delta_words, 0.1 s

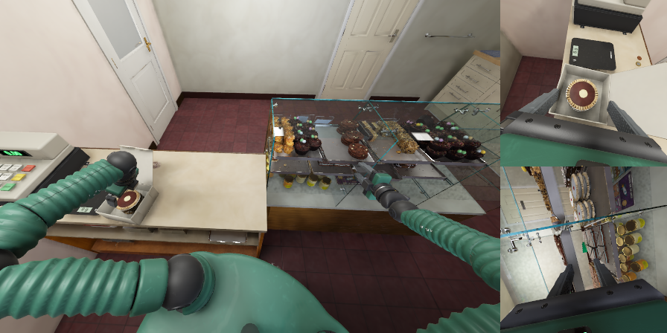R 500 604 457, 4 38 93, -2 93 -38, 46. L -520 602 345, -54 84 11, 20 -1 98, 110. Base. Head 25 52. Camera 1712, 0 79 62, 100 0 0

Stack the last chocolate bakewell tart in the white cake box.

R right 1 down 8 away 10 tipaway 0 L right 23 up 25 near 5 tipleft 1 B500500500 E499499
